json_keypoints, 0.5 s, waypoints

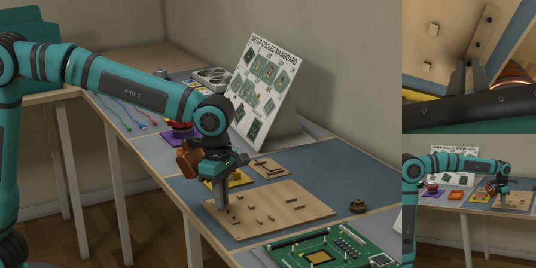R 695 246 23, 0 0 -100, 7 -100 0, 13. Camera 1596 -920 763, -59 73 -35, 79 60 -8
{"arm": {"points": [694.2, 246.1, 142.9, 693.4, 262.6, 22.9, 695.8, 229.8, 22.9]}}

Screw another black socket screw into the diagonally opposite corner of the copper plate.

{"arm": {"points": [694.4, 245.9, 151.3, 693.7, 255.7, 31.3, 695.4, 235.8, 31.3]}}
